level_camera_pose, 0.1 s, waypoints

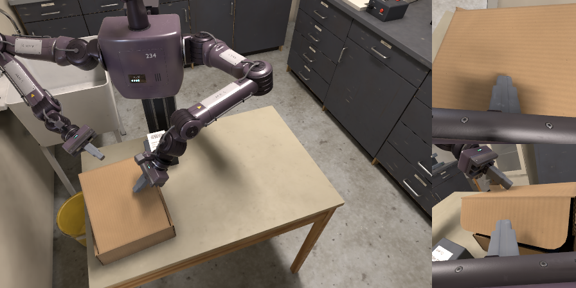R -406 784 654, 81 25 -53, -58 23 -78, 0. L -257 802 532, -61 75 -25, -51 -13 85, 0. Base. Camera 1759, 0 74 67, 100 0 0
R398696413581525447442523422000 L436700383439575475449487585000 B500500500

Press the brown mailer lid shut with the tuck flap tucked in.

R401696413581525446442522422000 L436701383439575475449487585000
